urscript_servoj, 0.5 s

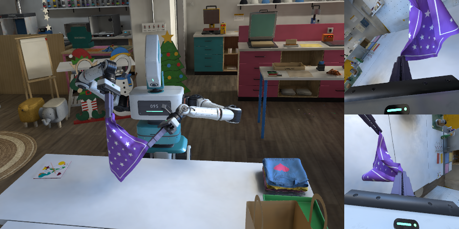R joints 138 30 -100 81 103 -81 -22, 573 -132 1198, 62 11 -77, 76 -30 57, 3. L joints 92 49 -76 115 58 -47 12, 587 56 1056, 73 -55 -40, -68 -56 -46, 2. Torso joints 256. Base. Camera 1928 373 1725, -92 -14 -35, -13 99 -4
servoj([2.4038, 0.5242, -1.7442, 1.4224, 1.7905, -1.4089, -0.3893]) # right
rq_move(250) # right
servoj([1.5974, 0.8506, -1.3328, 2.0132, 1.0160, -0.8229, 0.2055]) # left
rq_move(251) # left
set_torso([0.256])
set_base([0.000, 0.000, 0.0000])

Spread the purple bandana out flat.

servoj([2.3568, 0.6274, -1.6983, 1.5024, 1.8438, -1.3806, -0.5145]) # right
rq_move(247) # right
servoj([1.8050, 0.8557, -1.3457, 1.8959, 1.4562, -1.0044, -0.2209]) # left
rq_move(255) # left
set_torso([0.254])
set_base([0.000, 0.000, 0.0002])
